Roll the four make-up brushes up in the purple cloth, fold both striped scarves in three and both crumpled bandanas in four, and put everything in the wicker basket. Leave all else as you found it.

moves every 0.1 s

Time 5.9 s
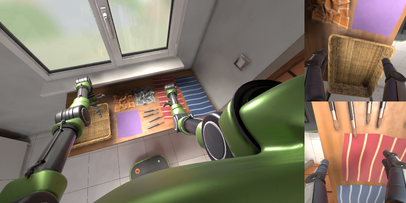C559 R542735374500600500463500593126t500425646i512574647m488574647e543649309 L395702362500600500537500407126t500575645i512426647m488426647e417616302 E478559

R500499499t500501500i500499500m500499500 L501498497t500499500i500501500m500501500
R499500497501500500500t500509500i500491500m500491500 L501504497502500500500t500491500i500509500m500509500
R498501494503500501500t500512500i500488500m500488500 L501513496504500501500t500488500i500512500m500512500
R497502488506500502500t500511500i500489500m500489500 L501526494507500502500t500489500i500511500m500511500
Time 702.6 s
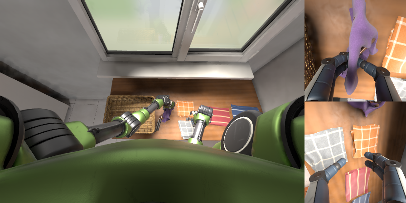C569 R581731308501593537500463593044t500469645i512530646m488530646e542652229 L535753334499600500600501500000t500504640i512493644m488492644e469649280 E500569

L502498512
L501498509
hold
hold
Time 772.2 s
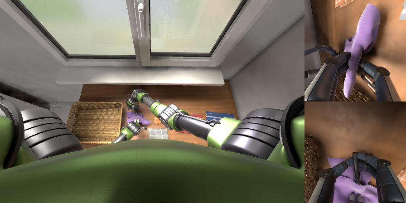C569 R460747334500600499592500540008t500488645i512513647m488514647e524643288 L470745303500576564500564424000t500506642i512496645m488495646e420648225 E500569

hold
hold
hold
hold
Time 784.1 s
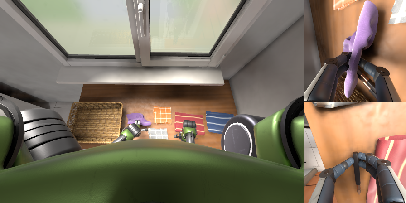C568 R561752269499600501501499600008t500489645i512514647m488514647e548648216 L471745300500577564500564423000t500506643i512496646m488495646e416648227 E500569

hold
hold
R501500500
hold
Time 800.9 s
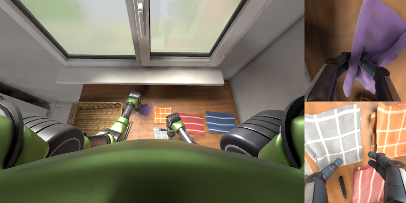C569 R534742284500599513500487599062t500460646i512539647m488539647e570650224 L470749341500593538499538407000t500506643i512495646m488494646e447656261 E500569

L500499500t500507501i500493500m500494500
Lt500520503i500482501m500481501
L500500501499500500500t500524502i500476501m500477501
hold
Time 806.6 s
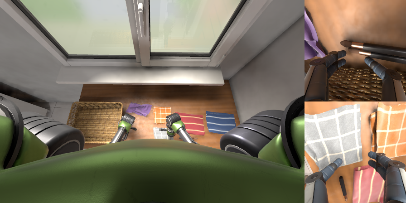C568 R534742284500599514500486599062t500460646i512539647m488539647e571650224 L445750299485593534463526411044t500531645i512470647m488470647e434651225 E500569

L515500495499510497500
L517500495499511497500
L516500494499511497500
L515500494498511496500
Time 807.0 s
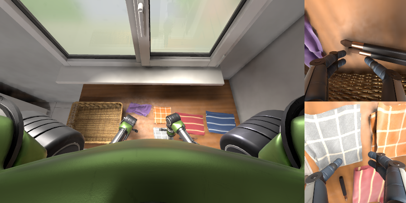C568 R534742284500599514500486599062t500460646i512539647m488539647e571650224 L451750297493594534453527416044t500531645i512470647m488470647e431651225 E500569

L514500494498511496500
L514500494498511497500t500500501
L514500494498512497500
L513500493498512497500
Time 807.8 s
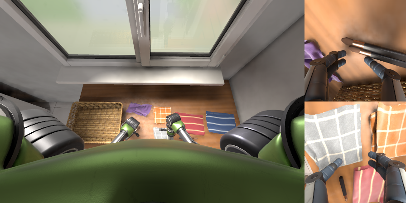C568 R534742284500599514500486599062t500460646i512539647m488539647e571650224 L461750292508595529434527430043t500531646i512470647m488470647e426650226 E500569

L507500495499506498500t500501500
hold
hold
hold
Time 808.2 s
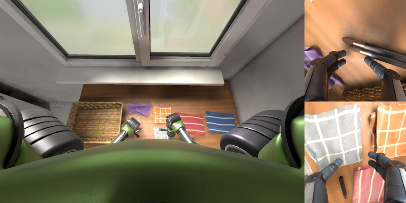C568 R534742284500599514500486599062t500460646i512539647m488539647e571650224 L462750291511596527431527433044t500531646i512470647m488470647e425650226 E500569

Lt500501499
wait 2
L502500498500502500500t500499500
L503500496499504499500
L506500493498507499500
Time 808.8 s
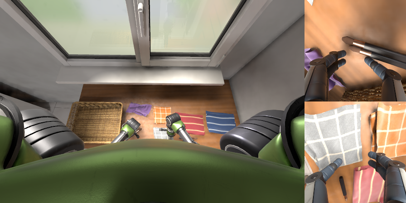C568 R534742284500599514500486599062t500460646i512539647m488539647e571650224 L463750291512596527429527435044t500531645i512470647m488470647e425650226 E500569

L507500491498509498500
L509500489497511498500
L509500488497512497500
L510500487497513497500
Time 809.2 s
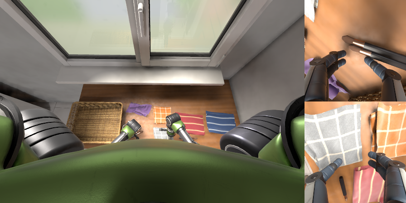C568 R534742284500599514500486599062t500460646i512539647m488539647e571650224 L466751287517596522423527443043t500531645i512470647m488470647e423650226 E500569

L510500486497514497500
L510500486496514498500
L509500486496514498500
L508500486496514498500
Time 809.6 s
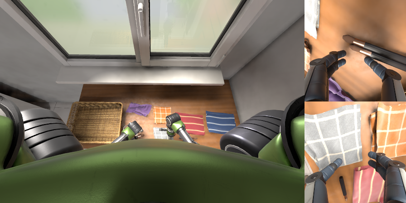C568 R534742284501599514500486599062t500460646i512539647m488539647e571650224 L470751282524596514414527457043t500531645i512470647m488470647e420649227 E500569

L508500485497515498500
L508500485497515499500
L507500485497515499500
L506500485497515499500
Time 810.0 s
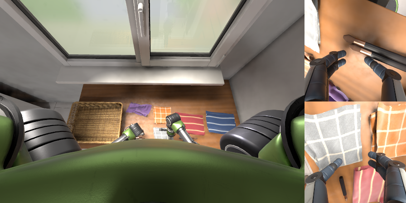C568 R534742284501599514500486599062t500460646i512539647m488539647e571650224 L472751276527596506408527471043t500531645i512470647m488470647e417649230 E500569

L505500484497514499500
L504500484497513499500
L504500485497512499500t500501501
L503500488497510500500
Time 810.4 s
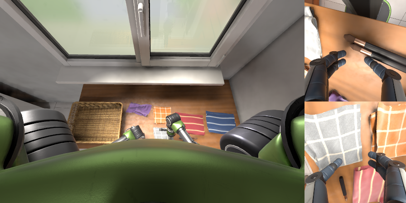C568 R534742284501599514500486599062t500460646i512539647m488539647e571650224 L474751271528596499405527485043t500530645i512470647m488470647e414649232 E500569

L502500491498508500500
hold
hold
hold
hold
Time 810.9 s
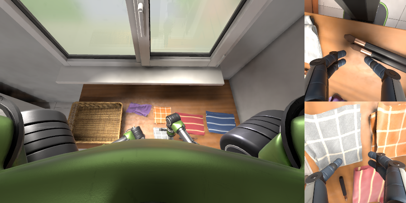C568 R534742284501599514500486599062t500460646i512539647m488539647e571650224 L474750269527596496404527490043t500531646i512470647m488470647e413649233 E500569

R500500501501500500500t500505500i500495500m500495500 L500497502500498501500t500502500
R500499503 L500494504500495502500
R500499506502500500500t500505500i500495500m500495500 L501490509501492504500t500501500
R500498509t500505500i500495500m500494500 L501487513502488505500t500499500
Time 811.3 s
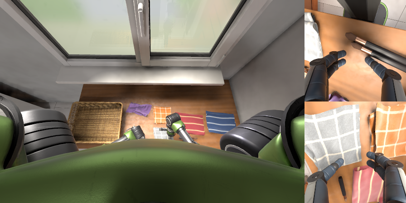C568 R534742285501599514500486599055t500464646i512535647m488535647e570650224 L474749270526596497404526487045t500532646i512470647m488470647e414649233 E500569

R500498512502500500500t500502499i500498499m500498499 L502487517502485505500
R500497514502500500500t500508499i500494499m500494499 L501488518502483503500
R500497514502500500500t500503500i500498500m500497500 L501489519501482502500
R499497514502500500500t500508498i500494499m500493499 L501490520501482502500
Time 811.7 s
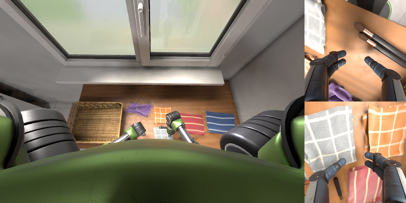C568 R534741289500599517500483599042t500470645i512530646m488529646e569651225 L474745277521598504408521468044t500531646i512470647m488470647e417650232 E500569

R498498514502500500500t500499500i500500501m500501500 L501491521502482502500
R498498515502500500500m500502500 L501492521502481502500
R498497516502500500500t500496501 L501492521502481502500
R497497517502500500500i500501500 L501493522502481502500
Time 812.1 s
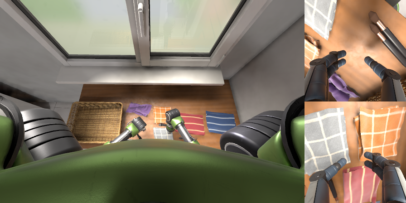C568 R533740294500598519500481598042t500470645i512529647m488529646e567652228 L474742283518598509415520451044t500531646i512470647m488470647e422651232 E500569

R497497517502500500500 L501493522502482502500
R497498518502500500500 L501494523502482501500
R497498517502500500500 L501494523501482501500
R497498518502500500500 L501495524501482502500
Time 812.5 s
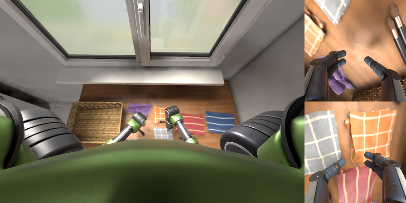C568 R532739301500598521500479598044t500469645i512530647m488530646e565653231 L475740292513598515429520432044t500531646i512470647m488470647e428653233 E500569

R496497519502500500500 L501495525502482501500
R496497519502500500500 L501495525503481501500
R495497520503500500500 L501495526503481500500
R495498520 L500495526503482500500
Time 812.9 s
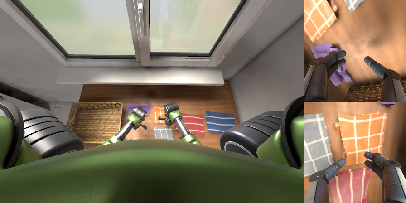C568 R531738307500597524500476597044t500469645i512530647m488530646e562654235 L475738301508598520445521419044t500531646i512470647m488470647e433654236 E500569

R495498521503500500500 L501495528504482500500
R495498522 L500496528504482500500
R495498522503500500500 L501496529504482500500
R494498523 L501496529503482500500
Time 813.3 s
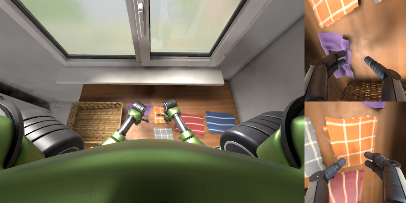C569 R529738315500596526500474596044t500469645i512530647m488530646e560655241 L475737311504597525464525410044t500531646i512470647m488470647e437655241 E500569

R494498523503500500500 L501496531503482500500
R493497524 L501497531503481500500
R493498523502500500500 L501497530504482500500
R493498522502500500500 L501497528504484500500
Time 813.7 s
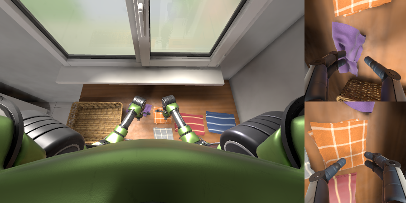C569 R527737323500596529500471596044t500469645i512530647m488530646e558656247 L475736321498596529484528405044t500531646i512470647m488470647e442656247 E500569

R495498518502500500500 L500497523503487500500
R496498513 L500498517502490500500
L500499510501494500500
R499499502
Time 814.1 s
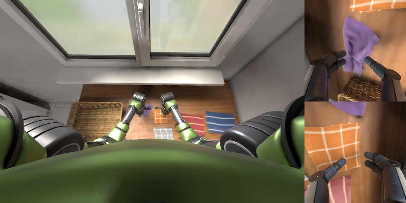C569 R525737328500595530500470595044t500469645i512530647m488530646e556656251 L475735328494595531496531405044t500531646i512470647m488470647e444656251 E500569

hold
hold
hold
hold
B498504500
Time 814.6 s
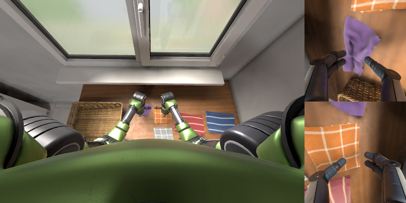C569 R525737329500595530500470595044t500469645i512530647m488530646e556656251 L475735329494595531497531405044t500531646i512470647m488470647e444656252 E500569

B494515500
B488530500
R496498498501500499500 B484541500
R494498497 B482545500
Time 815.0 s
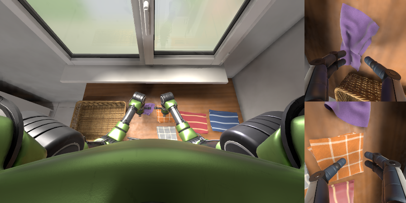C569 R523737328500595530500470595044t500469645i512530647m488530646e553656250 L473735328493595531497530405044t500531646i512470647m488470647e441656250 E500569

B483542500
B487533500
B493517500
hold
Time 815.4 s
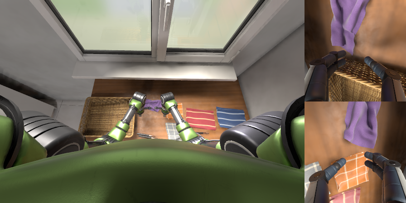C568 R528736330501595531500469595044t500469645i512530647m488530646e560656252 L478735330494595531498531405044t500531646i512470647m488470647e449656254 E500569

hold
hold
hold
hold
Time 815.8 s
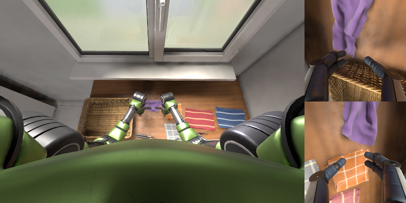C569 R524737328500595531500469595044t500469645i512530647m488530646e554656250 L474735328493595531497530405044t500531646i512470647m488470647e442656251 E500569

hold
hold
R501500500
hold
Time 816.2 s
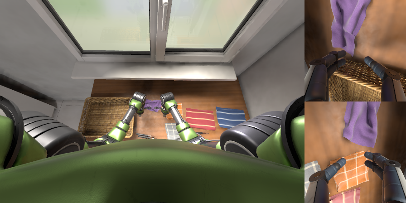C568 R526737329501595531500469595044t500469645i512530647m488530646e557656251 L476735329494595531497531405044t500531646i512470647m488470647e445656252 E500569

hold
hold
hold
L499499500
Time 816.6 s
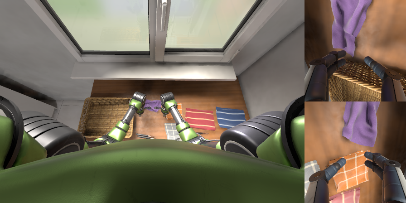C569 R525737329500595531500469595044t500469645i512530647m488530646e556656251 L475735329493595531497531405044t500531646i512470647m488470647e444656252 E500569

R496500500501500501500 L498500504501500500500
R492500502501500503500 L496500510
R487501504502500505500 L494502517503500501500
R483503505503500507500 L491503523504500501500
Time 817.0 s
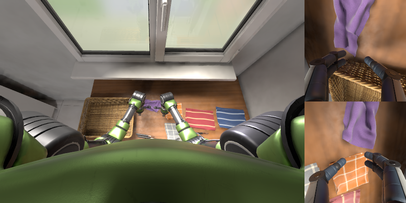C569 R523737330498595532501468595044t500469645i512530647m488530646e556656251 L474735332493595532497532405044t500531646i512470647m488470647e445656254 E500569

R480505506504501509500 L490507525505500501500
R480507506504501510500 L490509525505501501500
R482509506504501510500 L491511522505501502500
R485510505504500510500 L492513519505501502500
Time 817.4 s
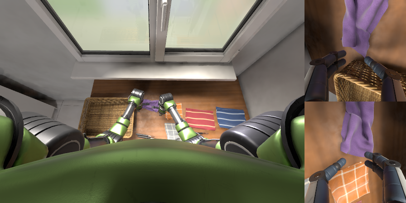C569 R516740332488593536506464593044t500469645i512530647m488530646e555656252 L471738340492593537496537407044t500531646i512470647m488470647e447656258 E500569

R488512505504500510500 L494515515505500502500
R491513504504500509500 L496516511505500501500
R494516504503500506500 L498518507
R496518503 L498519504
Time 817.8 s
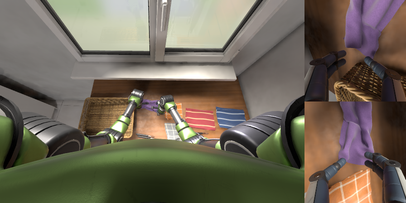C569 R512744334479589540509461592044t500469645i512530647m488530646e555656253 L469744345491590542495542409044t500531646i512470647m488470647e448656262 E500569

R497518502 L499518502
R498515501 L499514500
R499509500 L500508500
L500504499
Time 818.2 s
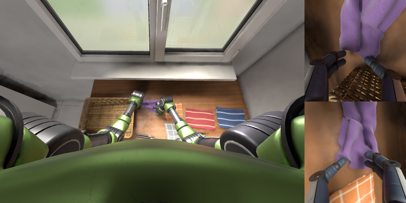C569 R512750335478589541510461591044t500469645i512530647m488530646e554656255 L469749346491590542495542409043t500531646i512470647m488470647e449656264 E500569

hold
Lt500501500
hold
Lt500502500
R501500499t500499501 L500500498
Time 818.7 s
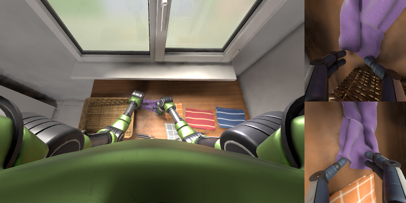C569 R512750335478589540510461591043t500470645i512530647m488530646e554656256 L469750346491590542495542409043t500530645i512470647m488470647e449656265 E500569

R501500498 L500500495
R502500495 L501500491t500503500
R503500493501500499500 L502500486
R504500491t500497500 L503500483t500503501
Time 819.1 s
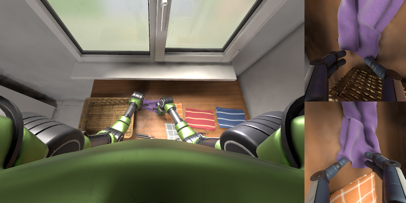C569 R512750334479589540510461591042t500471646i512530647m488530646e554656254 L469750344491590542495542409043t500530645i512470647m488470647e448656262 E500569

R504500490500500498500 L503501480500500499500t500503501
R505501488500500498500 L503501479
R505501488500500498500 L503501479
R505500487500500498500t500497501 L503501479500500499500
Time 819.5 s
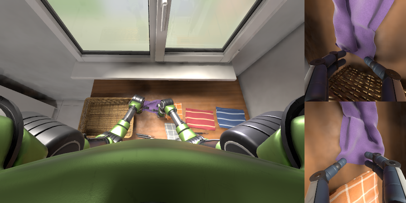C569 R514750330480589541509460591043t500470645i512530647m488530646e556656251 L470750338492590542496542409043t500530645i512470647m488470647e446656257 E500569

R505500488500500497500t500496501 L502501479t500504501
R505500487 L502501479499500498500
R505501487500500497500 L502501479t500505501
R505501486499500497500t500496501 L503501479498500498500
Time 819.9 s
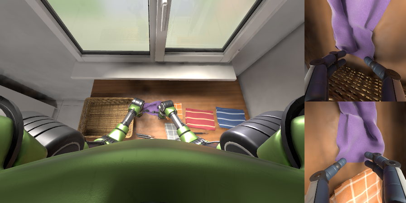C569 R515750326483590540508460591043t500470645i512530647m488530646e557656248 L471750330493591541496541409043t500530645i512470647m488470647e444656252 E500569

R506501485499500497500 L503501479
R506501485 L503501479
R506501486500500497500 L503501480499500499500t500505501
R505501487t500495501 L502501482t500505501
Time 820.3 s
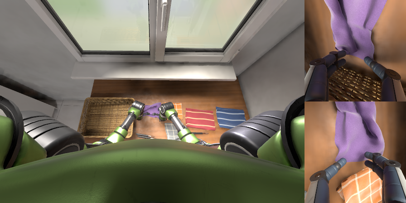C569 R517750322486591540507461592043t500470646i512530647m488530646e559656245 L472750324494591540497540408043t500530645i512470647m488470647e442656247 E500569

R504501489 L502501486499500499500t500506501
R503501493500500499500 L501501490
hold
Rt500495500
